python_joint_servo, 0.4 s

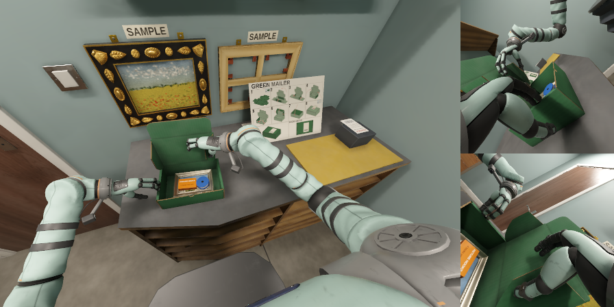R joints 33 30 -24 115 69 -63 -5, 490 -45 165, 45 31 -84, 31 82 47, 64, tips 12 -1 104, 17 76 105, 3 76 105. L joints 22 27 -4 95 120 -98 -36, 438 148 70, 6 -47 -88, -8 88 -47, 44, tips 13 -11 105, 17 -67 105, 3 -69 105. Torso joints 299. Base. Head -18 44. Camera 102 -27 568, 64 -22 -74, -31 -95 2
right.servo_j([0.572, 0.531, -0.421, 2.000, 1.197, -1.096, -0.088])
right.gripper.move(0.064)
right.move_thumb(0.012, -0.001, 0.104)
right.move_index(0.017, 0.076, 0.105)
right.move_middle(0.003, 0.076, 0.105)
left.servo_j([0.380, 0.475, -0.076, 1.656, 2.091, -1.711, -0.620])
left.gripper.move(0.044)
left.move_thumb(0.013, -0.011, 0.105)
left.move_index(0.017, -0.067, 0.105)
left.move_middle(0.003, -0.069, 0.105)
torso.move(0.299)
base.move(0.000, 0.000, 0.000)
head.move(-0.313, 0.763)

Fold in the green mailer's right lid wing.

right.servo_j([0.581, 0.532, -0.425, 1.992, 1.211, -1.097, -0.097])
right.gripper.move(0.061)
right.move_thumb(0.015, 0.004, 0.105)
right.move_middle(0.004, 0.076, 0.105)
left.servo_j([0.382, 0.477, -0.075, 1.653, 2.092, -1.710, -0.622])
left.gripper.move(0.026)
left.move_middle(0.004, -0.049, 0.102)
base.move(0.000, 0.000, 0.001)
